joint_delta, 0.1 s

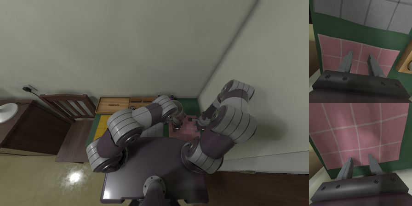R joints 33 30 57 93 -33 0 90, 291 -338 29, 0 1 -100, 100 0 0, 45. L joints -56 46 46 63 0 26 -33, 294 -156 31, -1 2 -100, 100 1 -1, 45. Torso joints 791. Base. Head 0 58. Camera 11 -3 853, 53 0 -85, 0 -100 0

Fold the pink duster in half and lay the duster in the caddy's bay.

R503497511488499503498500 L499504500497502496499500
